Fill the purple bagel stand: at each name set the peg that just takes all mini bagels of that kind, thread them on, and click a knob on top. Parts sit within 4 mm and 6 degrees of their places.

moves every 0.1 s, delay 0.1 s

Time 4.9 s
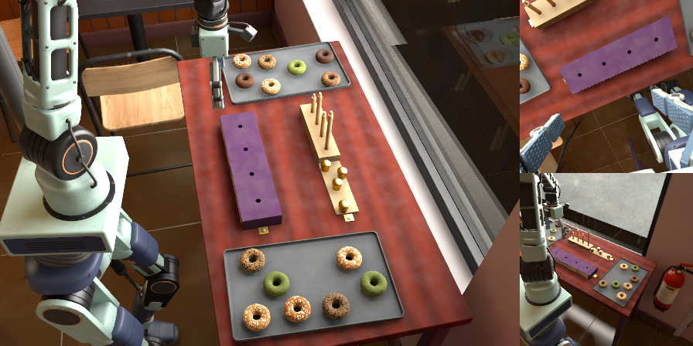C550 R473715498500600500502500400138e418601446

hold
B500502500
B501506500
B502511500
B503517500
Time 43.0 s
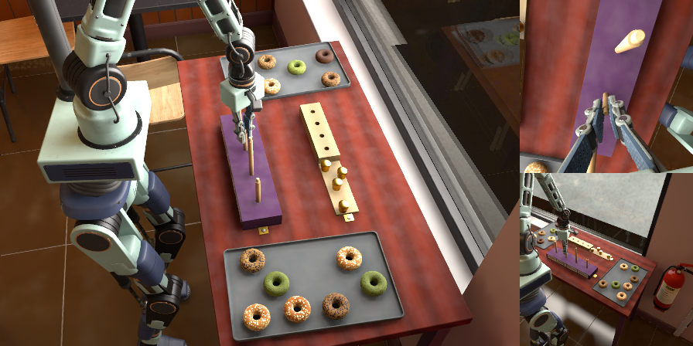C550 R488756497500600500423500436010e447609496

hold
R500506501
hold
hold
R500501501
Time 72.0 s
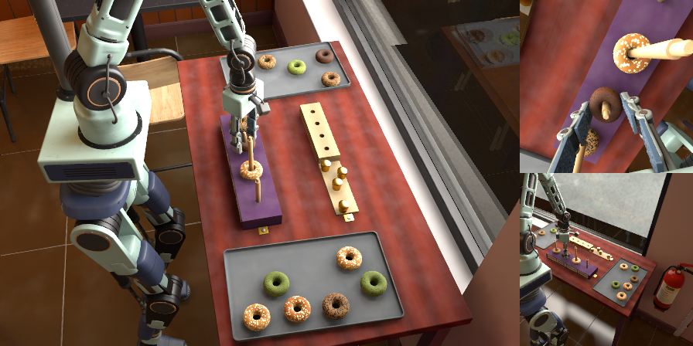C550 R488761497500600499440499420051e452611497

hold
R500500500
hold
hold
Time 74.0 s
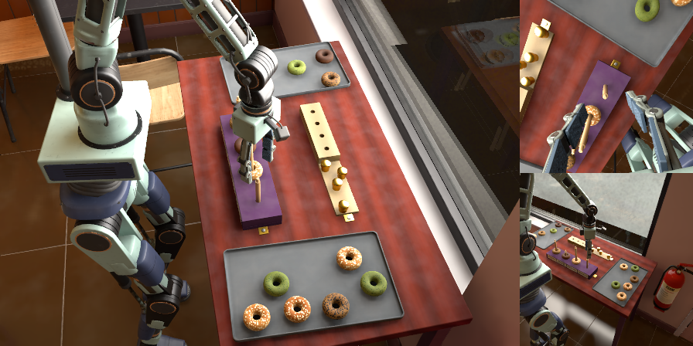C550 R497735449500600501440500420070e440603478

R510520451
R509520451
R509521451
R509521451e529521476
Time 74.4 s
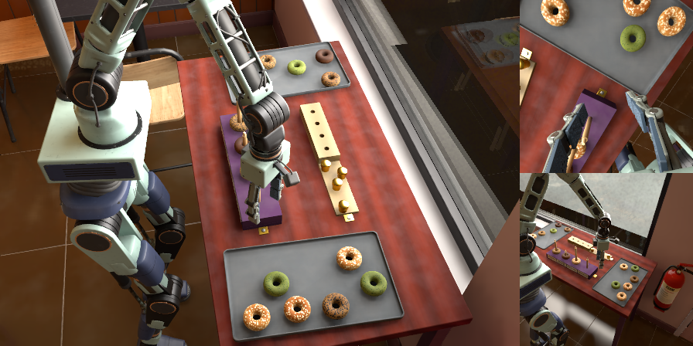C550 R501744427499600501440500420070e455610470

R510521451
R509521453
R508524457
R507526463
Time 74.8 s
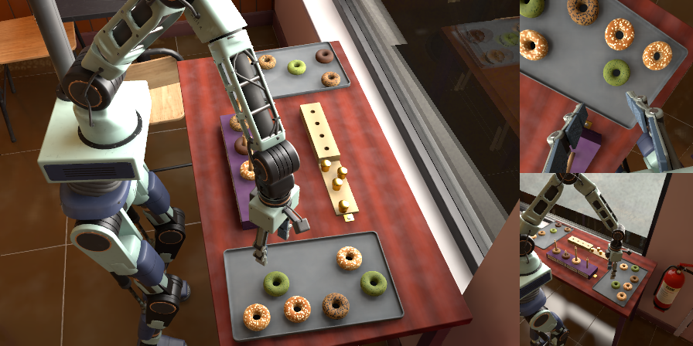C550 R504754406499600501440500420070e467620457

R505523477
R503517489
R501509497
hold
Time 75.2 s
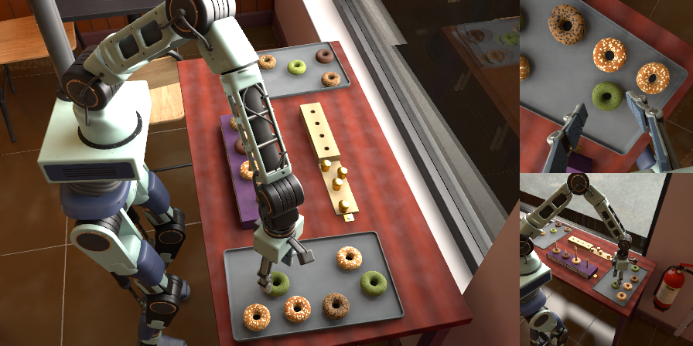C550 R506763397500600500441500420070e473629448

hold
hold
R500505499
R500511499
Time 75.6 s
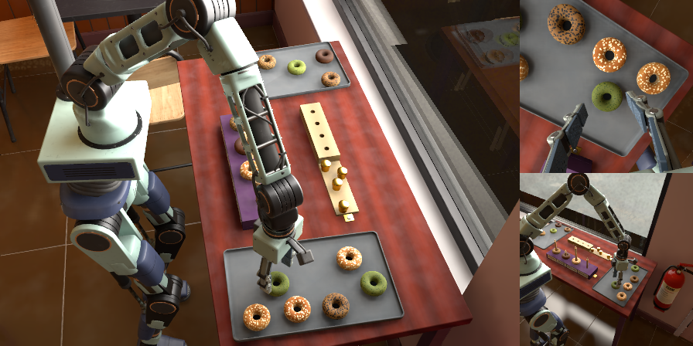C550 R506763397500600500440500420070e473630448

R500516499
R500519500
R500517500
R500512500
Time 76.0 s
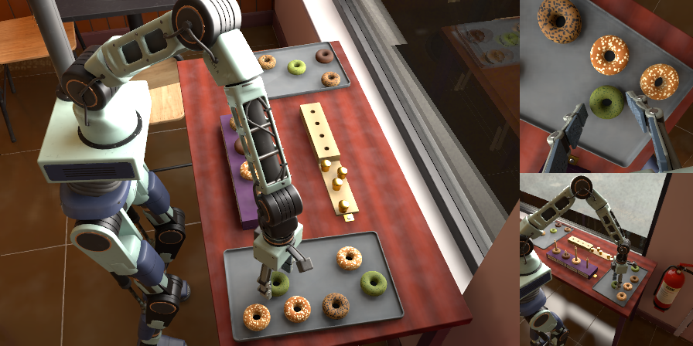C550 R506771397500600500440500420070e475633445

R500505500
hold
hold
R500500500500500500480
hold
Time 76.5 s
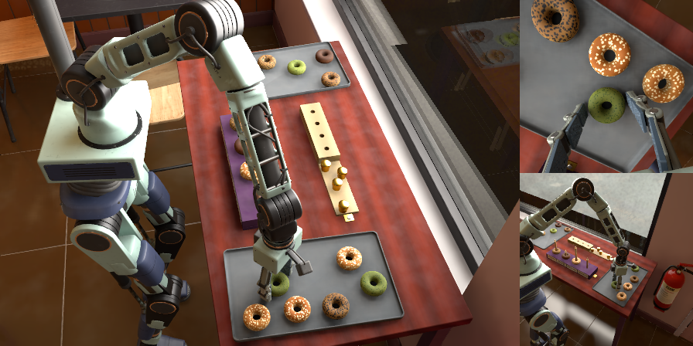C550 R506773397500600500440500420070e476635444

hold
hold
hold
hold
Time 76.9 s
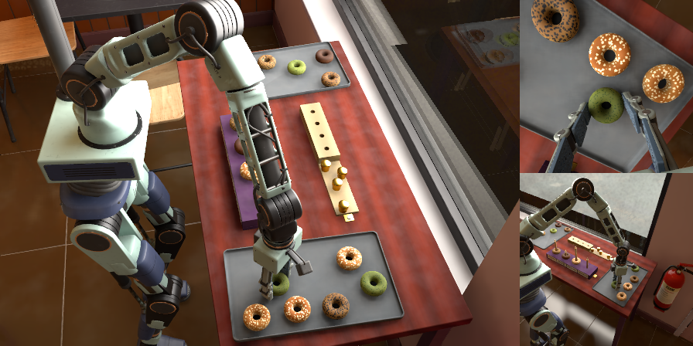C550 R506773397500600500440500420055e476635444

hold
hold
hold
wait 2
R500493500
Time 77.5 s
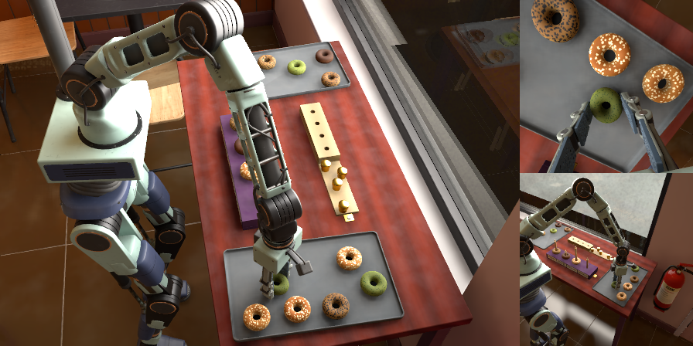C550 R506773397500600500440500420051e476635444

R500483501
R499470507
R497463515
R495465527
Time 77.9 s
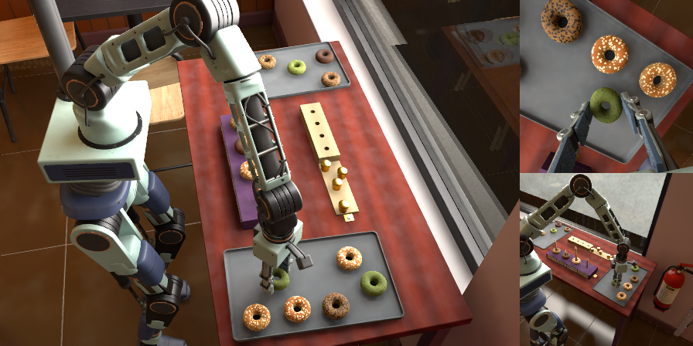C550 R506766398500600500440500420051e474630447

R493471539
R492475545e480475535
R492476546e478476534
R491476546e475477531
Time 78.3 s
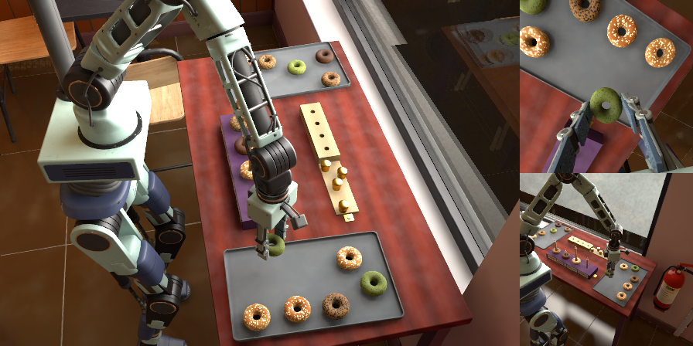C550 R503752413501600500440500420051e465618460

R491477546
R492478547
R492479547
R492484545
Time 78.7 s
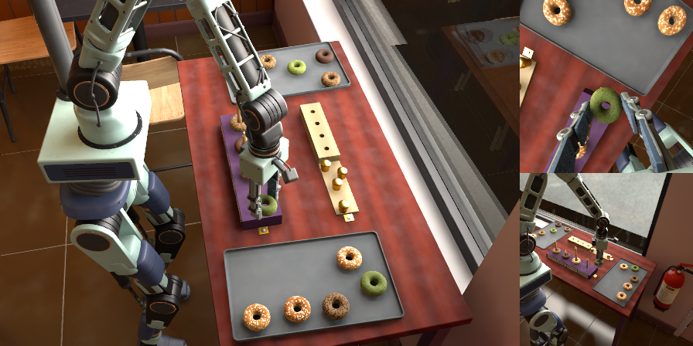C550 R500742434501600500440500420051e453609473

R492491541
R495499530
R497505517
R499505508
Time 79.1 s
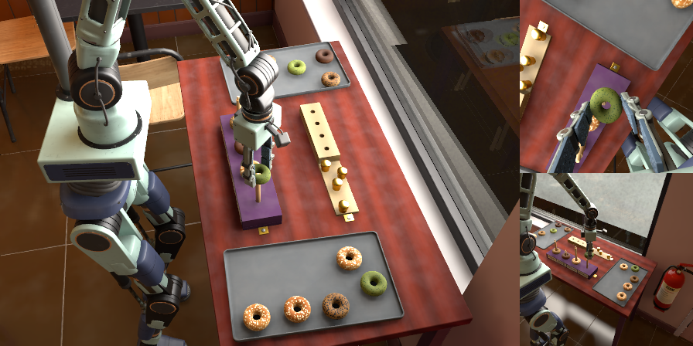C550 R496738451500600500440500420051e443604479

hold
hold
hold
R500506499
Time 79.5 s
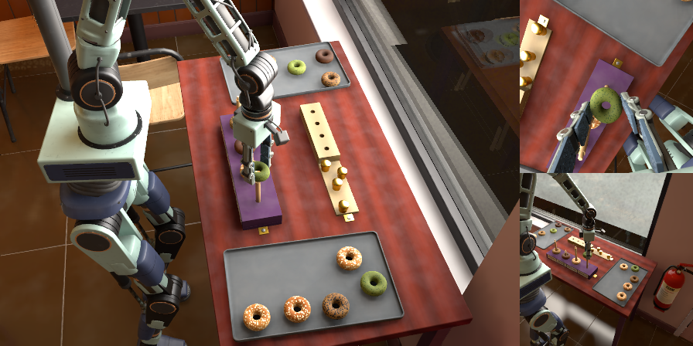C550 R496739453500600500440500420051e443604479

R499513499
R499518499
R499521500
R500524500
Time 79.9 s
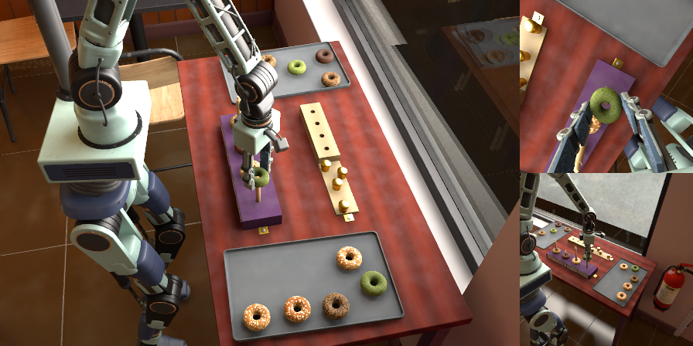C550 R496745453500600500440500420051e447606479

R500528500
R500531500
R500531500
R500524499
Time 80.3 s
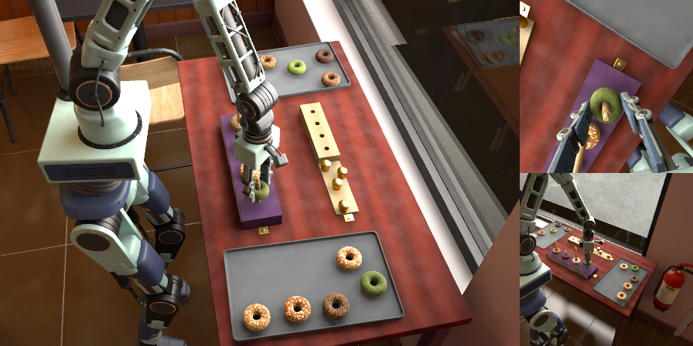C550 R496758453500600500440500420051e458611478

R500515499500500499515
R500507500
hold
hold
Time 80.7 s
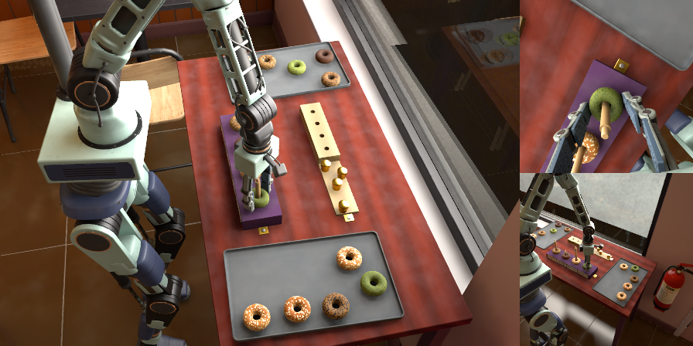C550 R496764452500600500440500420063e463615475

hold
hold
R500492500
R500483500500500500504
R502471499
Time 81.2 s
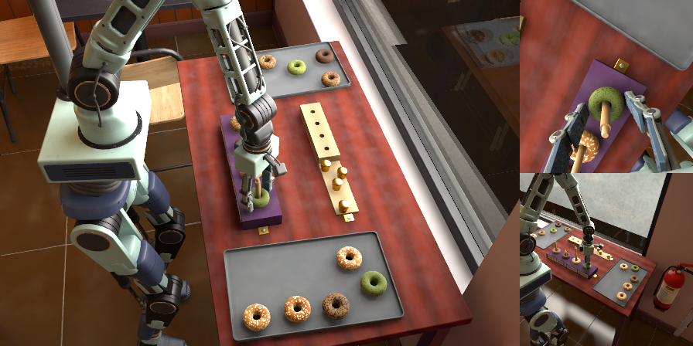C550 R496762452500600500440501420066e462615475

R506465496
R520476486
R534494475
R541504469
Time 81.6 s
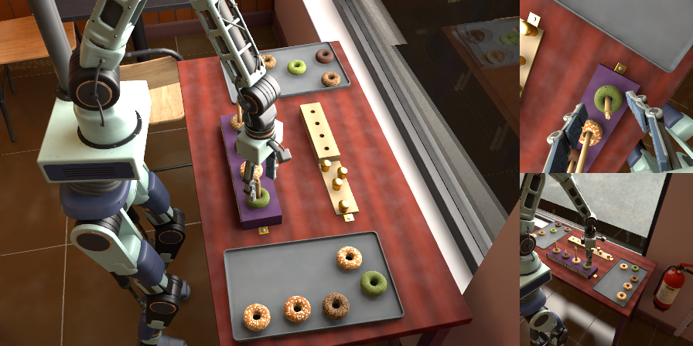C550 R500750450501600500440501420070e455610477

R542506468e532523491
R541506469
R542506470
R541506470
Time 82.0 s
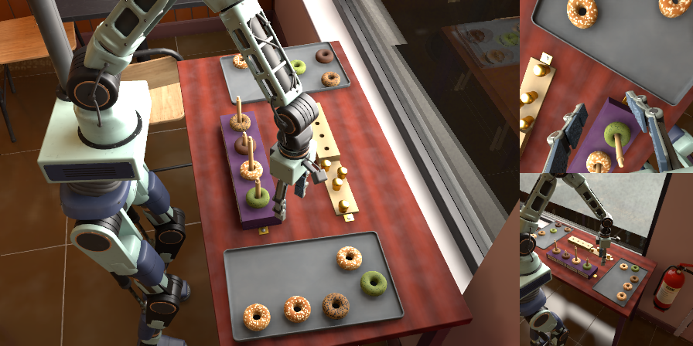C550 R517752436500600501440500420070e469620473

R541507470
R540507470
R541508470
R537512473
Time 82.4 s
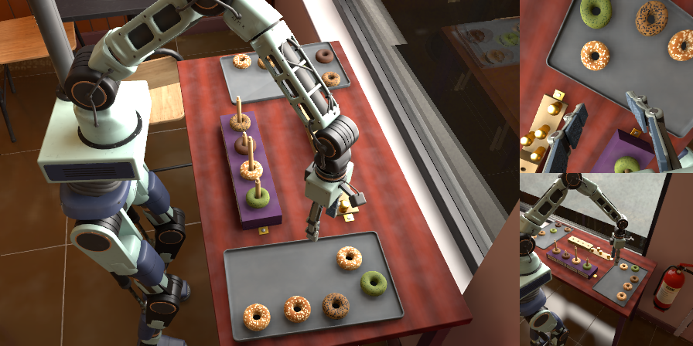C550 R535755423499600500440500420070e480632465

R531516477
R520516485
R510514493
R504508498
